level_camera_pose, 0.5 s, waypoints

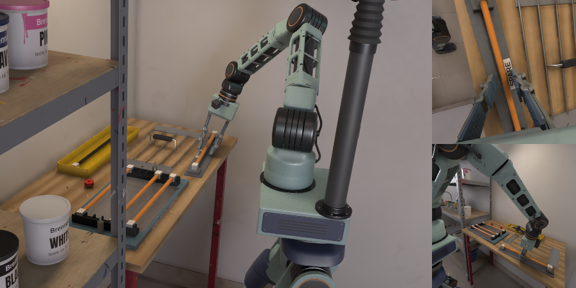R 25 773 1778, -31 94 -12, -94 -29 21, 34. Base. Camera 795, 3 39 92, 100 -7 0
R506693695469594488406471521034 B500500500

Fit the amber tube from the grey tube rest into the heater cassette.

R506693695469594488406471520000
